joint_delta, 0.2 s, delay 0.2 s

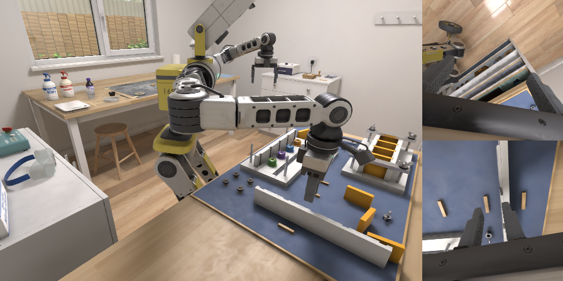R joints 110 83 -109 92 -87 91 36, 391 -489 97, 0 1 -100, -46 -89 -1, 28. L joints 113 81 -89 119 105 -109 -44, 330 350 200, 0 0 -100, 100 9 0, 110. Torso joints 371. Base. Camera 207 -981 452, -11 90 -42, 99 13 1

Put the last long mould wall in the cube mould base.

R470496493442493467514500 B500500500
